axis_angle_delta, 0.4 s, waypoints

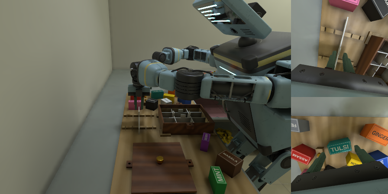R 422 -416 97, 0 0 -100, -97 -24 0, 92. L 556 -89 99, 0 -1 -100, -100 0 0, 21. Base. Camera 559 754 511, -4 -92 -39, -100 4 2

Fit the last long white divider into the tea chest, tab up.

right rotation: -0.46 -0.02 0.89 0.3
left position: 0.0 0.2 -3.7; rotation: -0.43 -0.87 0.23 0.1
base: 0.0 0.0 0.0
